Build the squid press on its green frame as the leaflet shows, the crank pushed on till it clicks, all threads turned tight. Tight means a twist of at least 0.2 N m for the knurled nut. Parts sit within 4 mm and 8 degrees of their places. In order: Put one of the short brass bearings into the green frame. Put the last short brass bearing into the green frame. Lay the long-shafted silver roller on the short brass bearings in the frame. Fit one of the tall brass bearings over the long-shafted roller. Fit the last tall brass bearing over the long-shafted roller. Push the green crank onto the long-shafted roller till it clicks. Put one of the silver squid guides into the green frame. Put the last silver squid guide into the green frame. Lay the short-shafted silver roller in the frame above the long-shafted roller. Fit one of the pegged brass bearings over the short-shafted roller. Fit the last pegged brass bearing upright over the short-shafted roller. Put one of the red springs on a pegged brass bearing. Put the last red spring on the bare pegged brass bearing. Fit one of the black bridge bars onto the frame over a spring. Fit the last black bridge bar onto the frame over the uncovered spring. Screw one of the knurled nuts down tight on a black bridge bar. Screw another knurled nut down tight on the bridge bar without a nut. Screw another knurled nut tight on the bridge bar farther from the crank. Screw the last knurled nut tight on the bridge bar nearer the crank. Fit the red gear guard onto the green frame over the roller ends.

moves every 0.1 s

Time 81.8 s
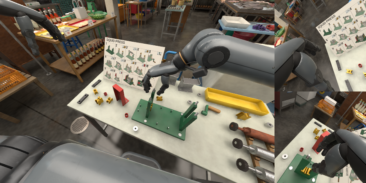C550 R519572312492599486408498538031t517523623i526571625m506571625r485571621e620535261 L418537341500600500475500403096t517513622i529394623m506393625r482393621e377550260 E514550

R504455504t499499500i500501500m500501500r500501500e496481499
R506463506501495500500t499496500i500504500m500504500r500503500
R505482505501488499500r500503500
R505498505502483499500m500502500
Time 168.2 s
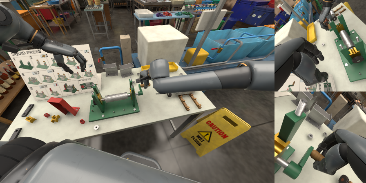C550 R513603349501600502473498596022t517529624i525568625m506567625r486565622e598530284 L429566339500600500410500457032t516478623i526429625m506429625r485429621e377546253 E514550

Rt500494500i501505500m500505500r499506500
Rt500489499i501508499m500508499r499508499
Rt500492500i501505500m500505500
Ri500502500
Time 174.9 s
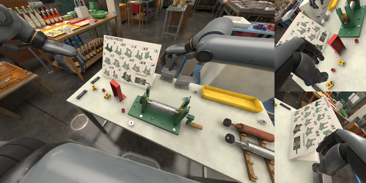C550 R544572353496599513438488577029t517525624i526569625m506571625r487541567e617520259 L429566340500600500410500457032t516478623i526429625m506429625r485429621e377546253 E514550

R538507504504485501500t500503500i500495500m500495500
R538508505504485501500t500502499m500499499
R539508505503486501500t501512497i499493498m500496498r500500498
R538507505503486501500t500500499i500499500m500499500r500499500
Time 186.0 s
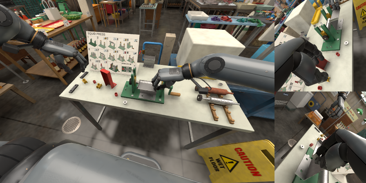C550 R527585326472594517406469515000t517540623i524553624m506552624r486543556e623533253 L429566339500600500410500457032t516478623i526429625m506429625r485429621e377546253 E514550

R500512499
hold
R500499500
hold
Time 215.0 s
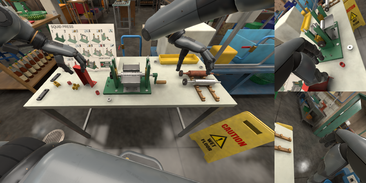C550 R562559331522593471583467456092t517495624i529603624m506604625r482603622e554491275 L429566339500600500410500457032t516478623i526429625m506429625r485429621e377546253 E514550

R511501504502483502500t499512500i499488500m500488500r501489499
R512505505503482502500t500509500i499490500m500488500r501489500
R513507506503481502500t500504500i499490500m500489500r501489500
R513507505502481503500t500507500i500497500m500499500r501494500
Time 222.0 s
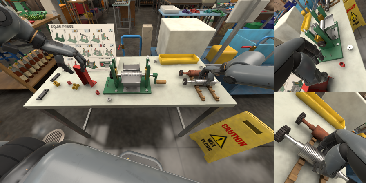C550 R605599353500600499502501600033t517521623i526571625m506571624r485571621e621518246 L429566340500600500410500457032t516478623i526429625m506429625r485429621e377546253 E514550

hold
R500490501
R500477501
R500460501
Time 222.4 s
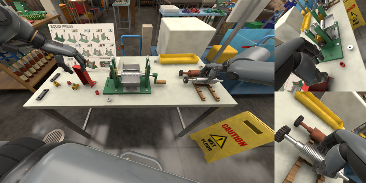C550 R605596353500600499502501600033t517522623i526571625m506571624r485571621e621517245 L429566339500600500410500457032t516478623i526429625m506429625r485429621e376546253 E514550

R497447500
R489444500
R479449500e494485497
R466459500e491484502
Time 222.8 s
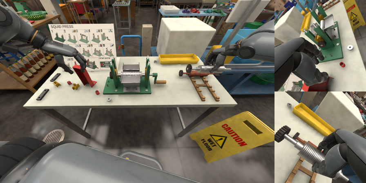C550 R601575354500600499502501600033t517522623i526571625m506571624r485571621e619512242 L429566340500600500410500457032t516478623i526429625m506429625r485429621e376546253 E514550

R455467500e490485507
R450473500e489486510
R449476500500499500500e487485512
R448477499e486485513
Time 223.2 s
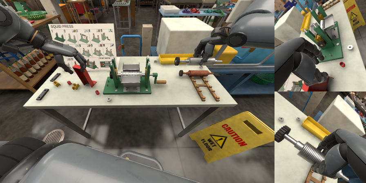C550 R578562354500600499501501600033t517522623i526571625m506571624r485571621e615506245 L429566339500600500410500457032t516478623i526429625m506429625r485429621e376546253 E514550

R448477499e484484514
R448476499500499501500e481483515
R448477499e479484516
R448476500e477484517
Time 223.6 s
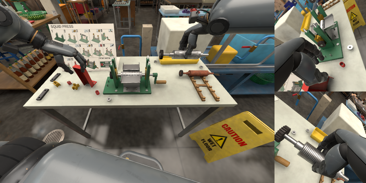C550 R559554354500600499500501600033t517522623i526571625m506571624r485571621e607499252 L429566339500600500410500457032t516478623i526429625m506429625r485429621e376546253 E514550

R449476499e475484516
R449475499e473484516
R448476499500499500500e471486516
R448476499e469487516
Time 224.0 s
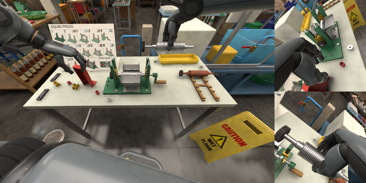C550 R534543354500600498499502600033t517522623i526571625m506571624r485571621e595493259 L429566339500600500410500457032t516478623i526429625m506429625r485429621e377546253 E514550

R449477499e467488515
R449476499e465488514
R449477499e464490513
R449476499500499500500e462493512
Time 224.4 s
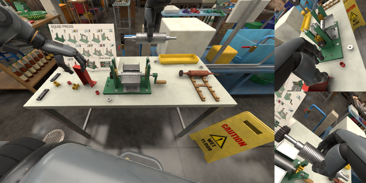C550 R512534354500600498499502600033t517522623i526571625m506571624r485571621e581488265 L429566339500600500410500457032t516478623i526429625m506429625r485429621e377546253 E514550

R449479499e461495512
R451491499e463498511
R457508499501499501500e469501510
R474529499e484505509
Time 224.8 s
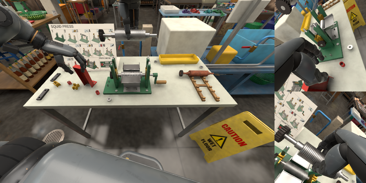C550 R492534353500600498498502600033t517522623i526571625m506571624r485571621e565487270 L429566339500600500410500457032t516478623i526429625m506429625r485429621e377546253 E514550

R491545499e497506508
R501553499e502507508
R502551499e501508509
R501547499500500500500e499508509
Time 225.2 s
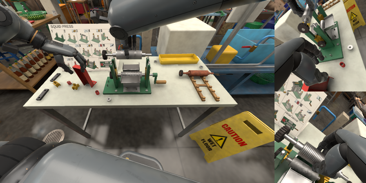C550 R491554353500600499498501600033t517522623i526571625m506571624r485571621e564490274 L429566339500600500410500457032t516478623i526429625m506429625r485429621e376546253 E514550

R500542499e497508509
R500532499
R501522499
R501510499
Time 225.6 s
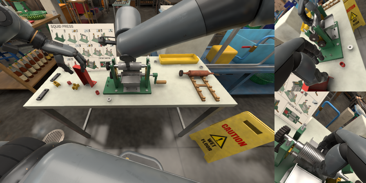C550 R491570353500600498498502600033t517522623i526571625m506571624r485571621e563493277 L429566339500600500410500457032t516478623i526429625m506429625r485429621e377546253 E514550

R500501499
hold
R500497499
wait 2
R501497499
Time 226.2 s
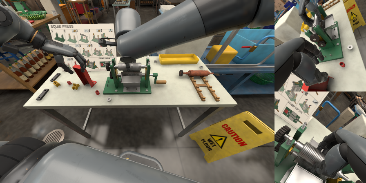C550 R491570353500600498498502600033t517522623i526571625m506571624r485571621e563494278 L429566339500600500410500457032t516478623i526429625m506429625r485429621e377546253 E514550

R501496498
hold
hold
hold
R500504500500501499500
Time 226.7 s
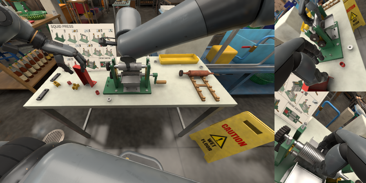C550 R491570353500600499498502600033t517522623i526571625m506571624r485571621e563493277 L429566339500600500410500457032t516478623i526429625m506429625r485429621e377546253 E514550

R501509501500501498500
R501511501
R500509500
R500505499
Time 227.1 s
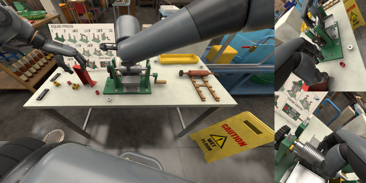C550 R491574353502600498499502600033t516522623i526571625m506571624r485571621e562495279 L429566339500600500410500457032t516478623i526429625m506429625r485429621e377546253 E514550

hold
R501501500500500499500
hold
hold
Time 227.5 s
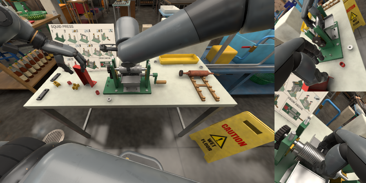C550 R491574354503600499499501600033t517522623i526571625m506572625r485571621e562495279 L429566340500600500410500457032t516478623i526429625m506429625r485429621e377546253 E514550

Rt506544480m500486496r500494499
hold
Lt500504501i500495501m500504498r500501499
Lt500514502i501484502m500517487r501512493
Lt500526500i502474500m500526469r502526477
Lt501529497i503473497m500521460r502529457
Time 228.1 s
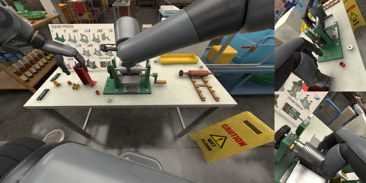C550 R491574353503600499499501600033t517522623i526571625m506572625r485571621e562495279 L429566340500600500410500457045t516491625i527412627m506447609r486443612e377546253 E514550

Lt501522497m500510470r501516460
Lm500501483r500505474
Lm500500492r500499489
Lr500500494
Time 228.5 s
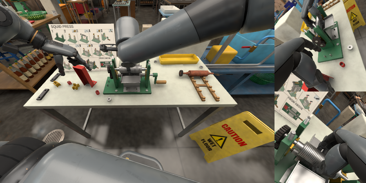C550 R491574353503600499499501600033t517522623i526571625m506572625r485571621e562495279 L429566340500600500410500457071t517513622i529395624m506456576r487460569e377546253 E514550

Lm500500498
Lr500500498
R500498500
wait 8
R500500499t504530490i499482495m500490497r500496499
Rt501507499i500496500m500498500r500499500
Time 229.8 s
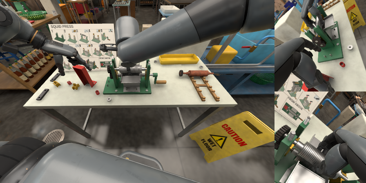C550 R491574353503600499499501600033t517522623i526571625m506572625r485571621e562495279 L429566339500600500410500457071t517513622i529395624m506456575r487460567e377546253 E514550

Rt500499500i500501500m500501500r500501500
Rt500499500i500501500m500501500r500502500
Rt500499500i500502500m500502500r500502500
Rt500499500i500502500m500502500r500503500
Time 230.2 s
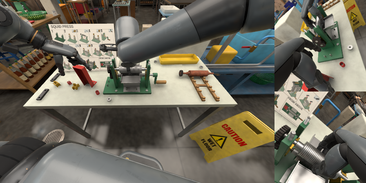C550 R491574353503600499499501600038t517519624i526574625m506574625r485573621e562495279 L429566339500600500410500457071t517513622i529395624m506456575r487460567e377546253 E514550

Rt500493499i501506499m500507499r499506500
Rt500491500i501509500m500509500r499508500
Rt500494500i501506500m500505500
Rt500498500i500501500m500501500
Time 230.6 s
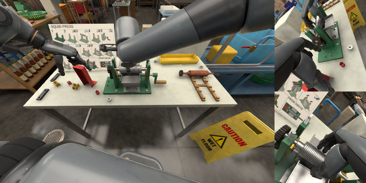C550 R491574353503600499499501600054t517511623i527582625m506582625r484581622e562495279 L429566339500600500410500457071t517513622i529395624m506456575r487460567e377546253 E514550

R501497500t500501500i500499500r500500499 L500497500
R500489500 L498489501
R500478500 L494482502501500500500t500490502i499508502
R501465500 L490484503504502500500t500484502i499514502
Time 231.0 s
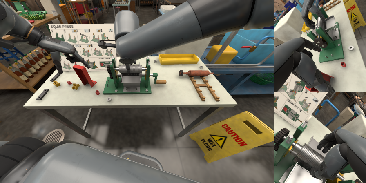C550 R491571353503600499499501600052t517512623i527581625m506581625r484581621e563494278 L428563340500600500410500457070t517513622i529395624m506456575r487460567e377545254 E514550

R506457500e507489488 L487489504506504501500t500484501i499515501
R520458501500502500500e515488485 L485492505507504501500t500489500i499510500
R535467501500503500500e525490484 L484492505507504501500t499489500i499509500
R547482501500504501500e532494484 L483493506507504501500t499487500i499510500
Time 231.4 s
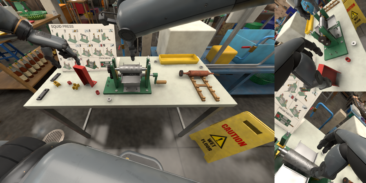C550 R500553354502600499501501600052t517512623i527581625m506581625r484581621e570489272 L421558342499599510407503463041t517493624i527413625m506456575r487460567e377547254 E514550

R553493502500505501500e534498484 L482494507507505501500t500486500i499510500
R556498502500506500500e534501484 L480495507508505500500i499510500
R554499502500505500500e532503484 L481496506508505500500t500493500i499511500
R554499501500505500500e531504483 L482498505508504500500t500495500i499507500
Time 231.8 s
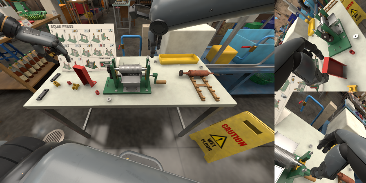C550 R520551354501600499508501600052t517512623i527581625m506581625r484581621e584489265 L414556345500598520405506469023t517480624i526425626m506456575r487460567e376549253 E514550

R555498501500505500500e529505483 L484500505508504500500t500498500i500505500
R555498501500505500500e527506483 L486501505508505500500i500504499
R555498502500505500500 L486504505507504500500t500499500i500501500
R553498502500505499500 L489513504504502500500
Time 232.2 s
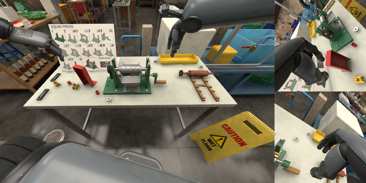C550 R543550355500600499515501599052t517512623i527581625m506581625r484581621e597492257 L407556348502595532403510477016t517477624i525433625m506456575r487460567e376553252 E514550

R554498502500506499500 L492521503502501500500i500499500
R552499502500505500500e518508484 L493524502e500505493
R546499501500504500500 L494524502
R534498501500503500500 L497523501
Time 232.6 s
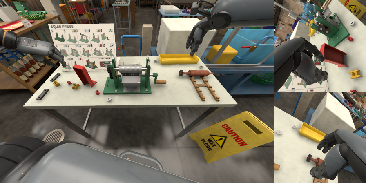C550 R566550356500600499522501597052t517512623i527581625m506581625r484581621e605496250 L404565349503594534403510478016t517476624i525432625m506456575r487460567e376556250 E514550

R522499501500503500500 L499524500
R510499500 L500524500
L500522500
L500517499
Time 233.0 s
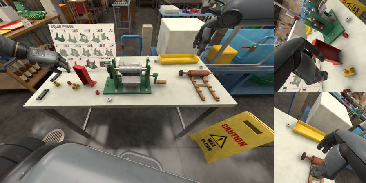C550 R574549356500600499526501597052t517512623i527581625m506581625r484581621e607497249 L403576349502594534403510478016t517476624i525432625m506456575r487460567e377559247 E514550

L500512500
L500509500e500499497
L500508500
L500505500
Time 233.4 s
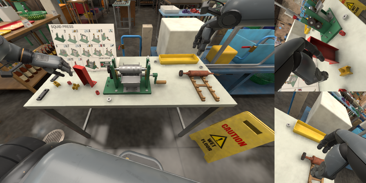C550 R574549356500600499526501597052t517512623i527581625m506581625r484581621e607497249 L403581349502594534403510478016t517476624i525432625m506456575r487460567e377560246 E514550

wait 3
R500500500
hold
R500501501
hold
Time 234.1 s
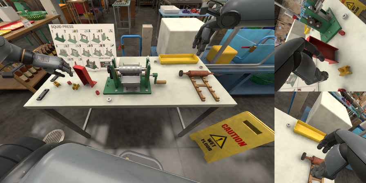C550 R573550356500600499526501597052t517512623i527581625m506581625r484581621e607497249 L403581350502594534403510478016t517476624i525432625m506456575r487460567e377560246 E514550

hold
hold
L501507499500501500500
L501515499
L500524499
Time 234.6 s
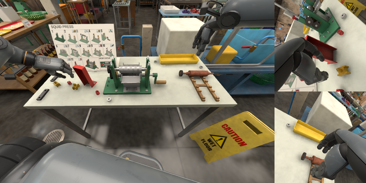C550 R573550356500600499526501597052t517512623i527581625m506581625r484581621e607497249 L403584349503594534403510479016t517476624i525432625m506456575r487460567e377561246 E514550

L500529499
L500528500501500500500e501505495
L500522500
L500516499
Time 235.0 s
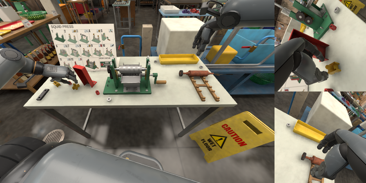C550 R574550356500600499526501597052t517512623i527581625m506581625r484581621e607497249 L403596349503594535403510479016t517476624i525432625m506456575r487460567e377564244 E514550

L501512500
L501507500
hold
hold
L499499500
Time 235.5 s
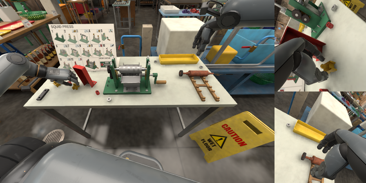C550 R574550356500600499526501597052t517512623i527581625m506581625r484581621e607497249 L403599349503594535403510479016t517476624i525432625m506456575r487460567e378565243 E514550

Lt500496500i500503500
L499500500t500494500i500505500
Lt500494500i500505500
Lt500495500i500506500
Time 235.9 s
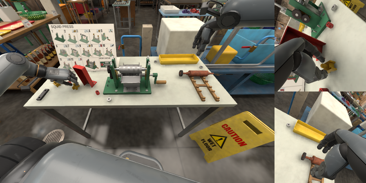C550 R574550356500600499526501597052t517512623i527581625m506581625r484581621e607497249 L403599349503594535403510479008t517471624i525436625m506456575r487460567e378565243 E514550

Lt500495500i500506500
Lt500495500i500506500
Lt500495500i500506500
Li500500499
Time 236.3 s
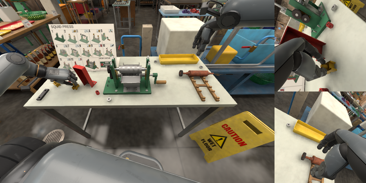C550 R573550356500600499526501597052t517512623i527581625m506581625r484581621e607497249 L403599349503594535403510479001t517466624i524442626m506456575r487460567e378565243 E514550

Lt501494498i500507497m500500499r500500499
Lt501488496i499512495m500500497r500500497
Lt502485494i499517493
Li499516494m500500497r500500497
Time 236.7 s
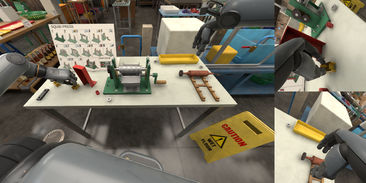C550 R574550356500600499526501597052t517512623i527581625m506581625r484581621e607497249 L403599349503594535403510479000t515464623i524443625m506456573r487460564e378565243 E514550

Lt504485495m500500497r500500497
Lm500500497r500500497
Lm500500497r500500497
L500498500
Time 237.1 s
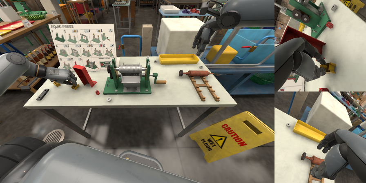C550 R573550356500600499526501597052t517512623i527581625m506581625r484581621e607497249 L403599349503594535403510479000t515464623i524444625m506456569r487460561e378565243 E514550

L500490500m500500497r500499497
L500478500
L501464500m500500497r500499498e498490505
L501454500e497485506
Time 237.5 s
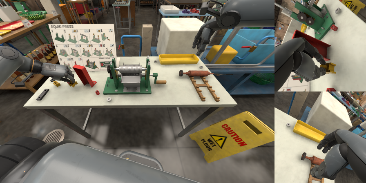C550 R574550356500600499526501597052t517512623i527581625m506581625r484581621e607497249 L403593349503594535403510479000t515464623i524444625m506456566r487459558e377563244 E514550

L501448500t506484495m500499498r500499499
L501446500
L502446500
L507447500e499481514
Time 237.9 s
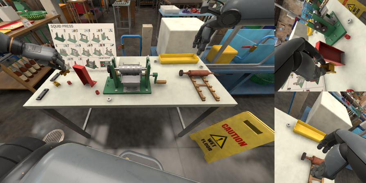C550 R574549356500600499526501597052t517512623i527581625m506581625r484581621e607497249 L404567349503594535403511479000t516464623i524443625m506455564r486458557e376557249 E514550

Re499497500 L521455501499498500500
L536465502499496500500
L547477503500494500500
L552486503501494500500
